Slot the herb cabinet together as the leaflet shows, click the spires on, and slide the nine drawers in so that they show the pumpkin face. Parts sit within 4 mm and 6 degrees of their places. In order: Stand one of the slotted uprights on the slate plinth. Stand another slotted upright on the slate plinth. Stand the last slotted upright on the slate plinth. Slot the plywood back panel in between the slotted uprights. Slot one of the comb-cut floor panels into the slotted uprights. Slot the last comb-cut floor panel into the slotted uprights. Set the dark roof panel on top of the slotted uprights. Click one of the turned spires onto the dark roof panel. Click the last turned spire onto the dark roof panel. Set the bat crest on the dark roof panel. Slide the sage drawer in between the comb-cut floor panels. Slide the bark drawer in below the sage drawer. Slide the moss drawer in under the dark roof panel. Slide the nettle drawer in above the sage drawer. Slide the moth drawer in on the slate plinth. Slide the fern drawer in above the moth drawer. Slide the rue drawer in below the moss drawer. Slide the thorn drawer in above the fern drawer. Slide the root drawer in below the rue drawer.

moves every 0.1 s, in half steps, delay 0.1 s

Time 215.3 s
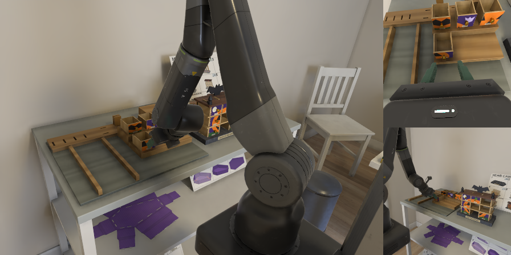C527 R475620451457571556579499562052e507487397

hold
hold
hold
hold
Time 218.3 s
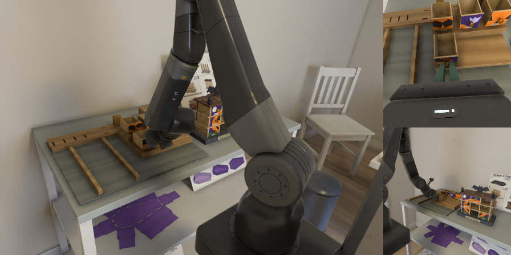C527 R471623455457571556579500561010e502491401

R553492502
R574494504
R595494503
R609492501
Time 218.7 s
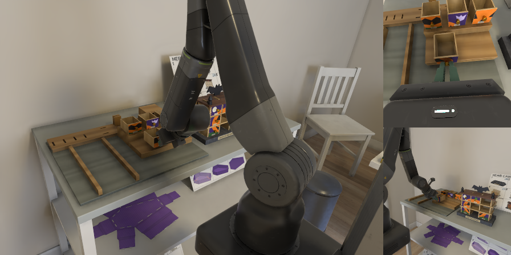C527 R483622456457571556579500561010e507489402

R614492501
R613492503
R613494503
R614494505502498501500
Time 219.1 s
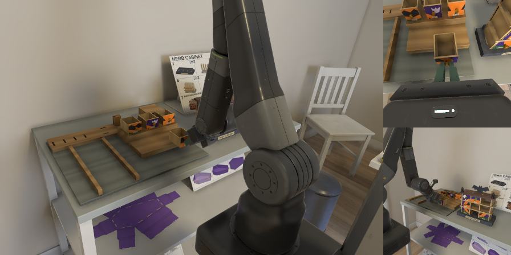C527 R507620456457571556579500561010e519488411

R611492515
R606492531
R599492548
R592492562
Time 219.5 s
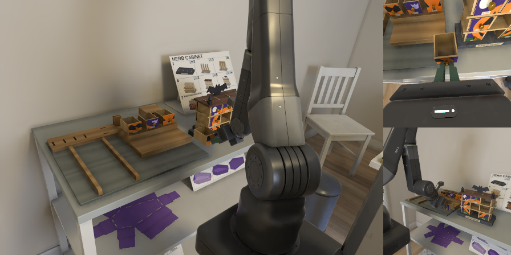C527 R530619461456570556579501562010e541488420

R588490569
R587490573
R587490573
R586490570
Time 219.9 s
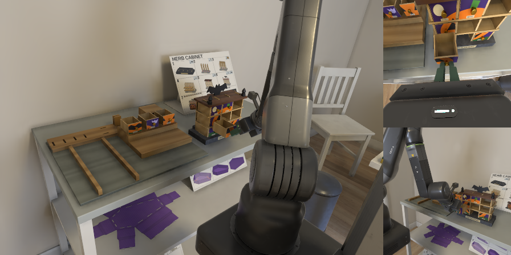C527 R549617476456570556579501562010e561489421

R586490570
R580492567
R566494556
R549494540501500498500
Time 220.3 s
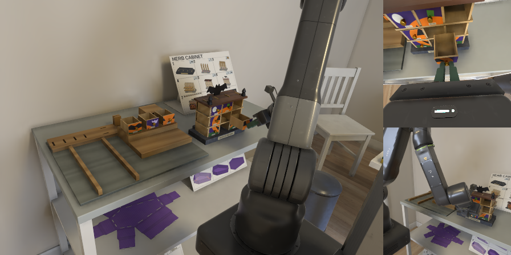C527 R567616491456570556579501562010e576492423

R525494521
hold
R498498499
hold
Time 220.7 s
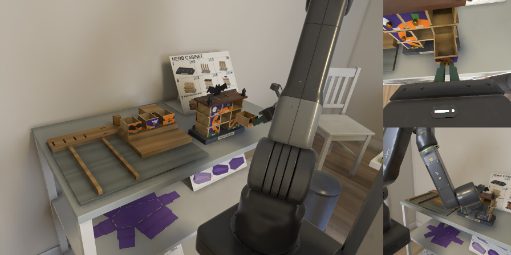C527 R572615495456571556579500562010e580494424

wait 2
R496498498
hold
R496498498
hold
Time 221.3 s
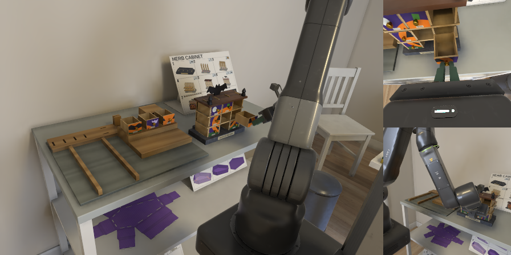C527 R572615495456571556579500562010e580494424

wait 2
R491502509499500502500
R484504519
R479502525
R475500528
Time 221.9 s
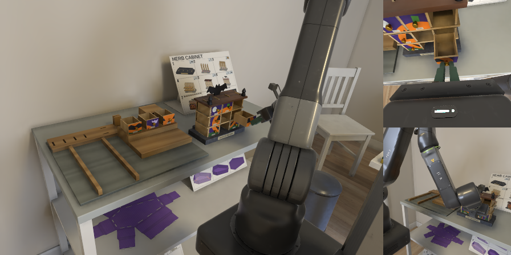C527 R570616497456571555579501562010e579495425

R470500534
R463502542
R461500546
R461498546
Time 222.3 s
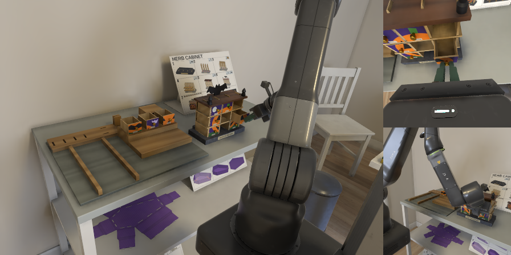C527 R564616505456571555579501562010e575496429

R470498534
R479498523
R490498511
hold
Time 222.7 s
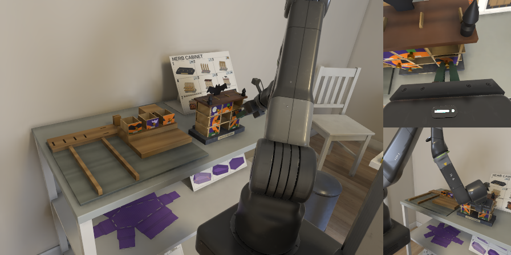C527 R558616513456571555579501562010e570498433

hold
hold
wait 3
R502498496
hold
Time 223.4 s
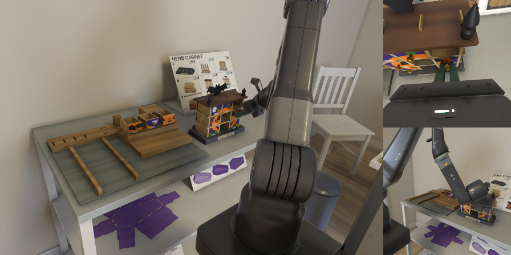C527 R558616513456571555579501562010e570499434

R499498497
hold
R498498499500500500516
hold
hold
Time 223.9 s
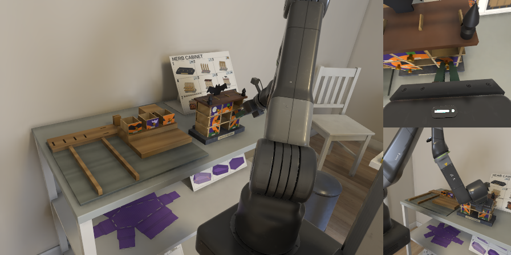C527 R558616513456571555579501562010e570499433

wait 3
R499500497
hold
hold
R499498497
hold
R504490493
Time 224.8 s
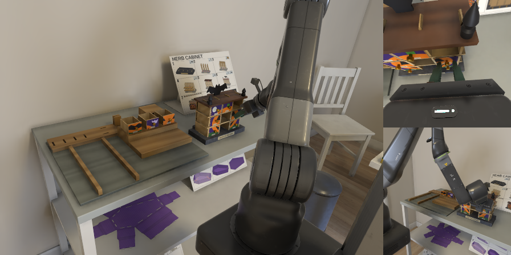C527 R558616513456571555579501562026e570499434

R511478483
R512472472
R503476468
R486484466502500501526
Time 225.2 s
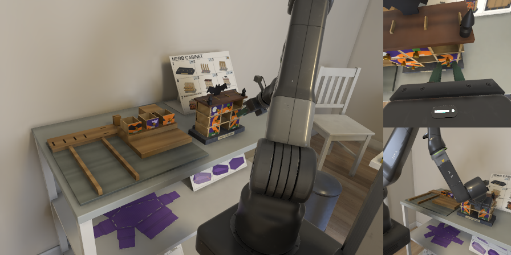C527 R559612509456571555579501562026e571496430

R468494462
R448498452502500501500
R430500438504500502500
R420500428504500502500
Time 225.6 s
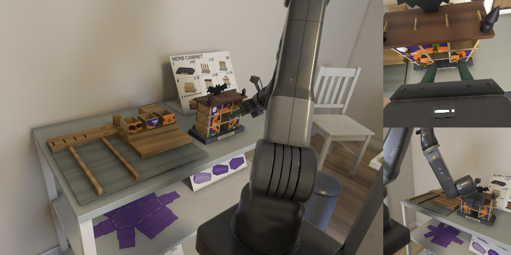C527 R551611500455569556579501562052e566492425

R416500427504500502500
R416500427504500502500
R417502425503500504500
R417502425503500504500
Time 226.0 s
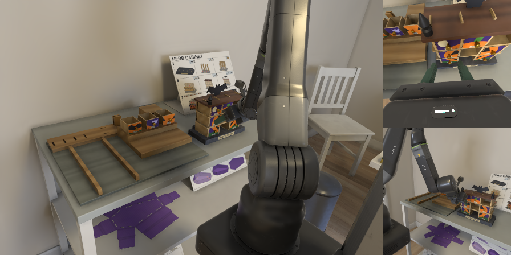C527 R534611485454567558579500562052e553487420

R418500427504500502500
R413500441504500502500
R405504466
R407508507501500503500
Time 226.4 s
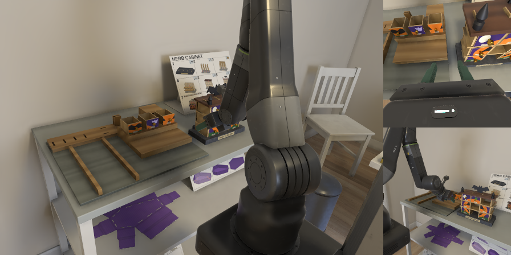C527 R515612471453565560579500562052e537485414

R417508550
R427508575
R431508584
R440506575
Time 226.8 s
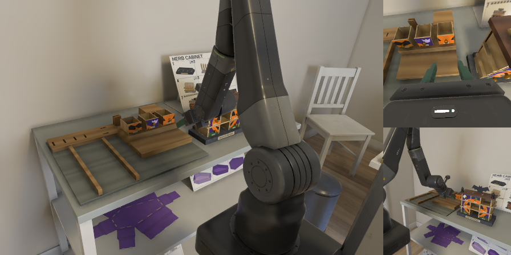C527 R498614483453564560579501562052e525489416

R454504560
R473502536
R488498514
hold
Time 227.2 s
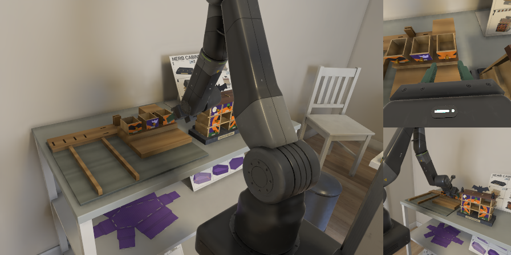C527 R489615494453564560579501562052e520493421

hold
hold
hold
R493510510501500498470
R484520519
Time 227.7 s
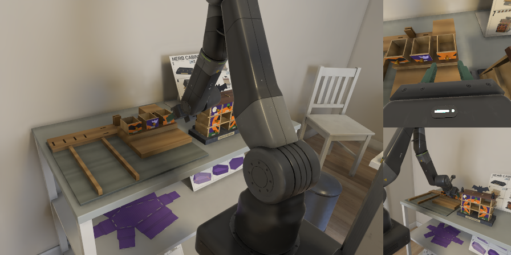C527 R489615494453564560579500562052e520493421

R479526523
R482522522502500501500
R487514516
R495506506
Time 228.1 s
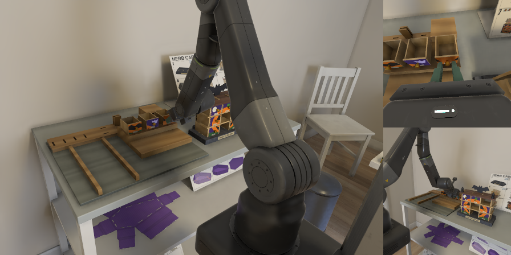C527 R485620499453564561579500562022e516498426

hold
R501500498
R501500498500500500478
hold
hold
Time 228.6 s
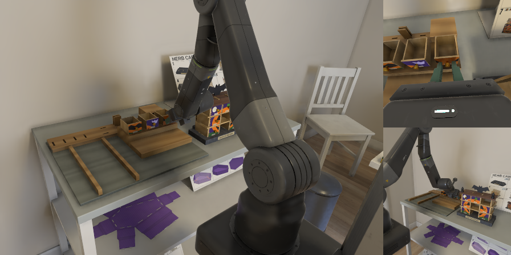C527 R484621500453564561579500562022e515499427

hold
hold
hold
R502488496
R505478494
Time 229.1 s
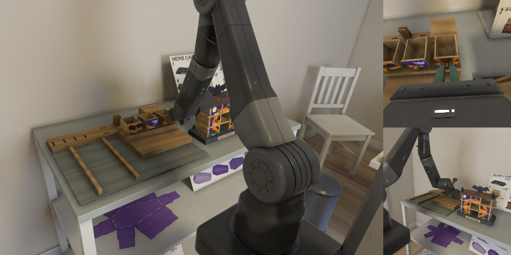C527 R484621500453564561579500562010e516499427

R511478487
R517486479
R533494465
R547496450
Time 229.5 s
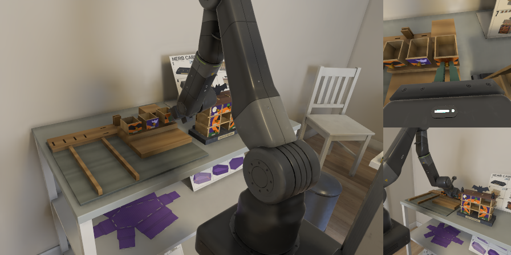C527 R487617497453564561579500562010e518496424

R563498433
R573498422
R578498420
R578498420500498500500
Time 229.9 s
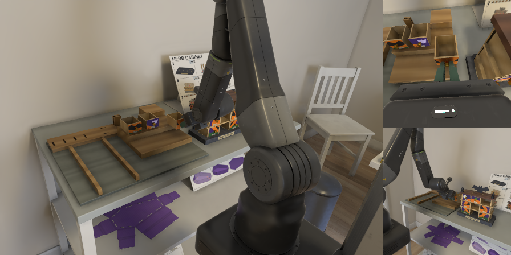C527 R501617482453564561579500562010e523492421

R578500420
R578498420
R584498430
R590498449
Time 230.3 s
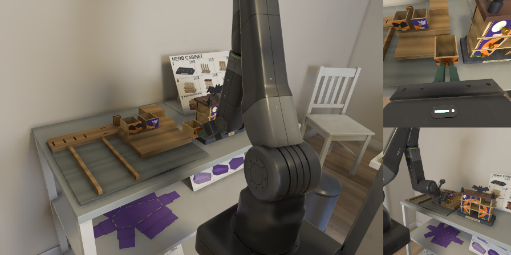C527 R518617466452564560578500562010e532489420

R594498491
R591496532
R589496558
R585494567
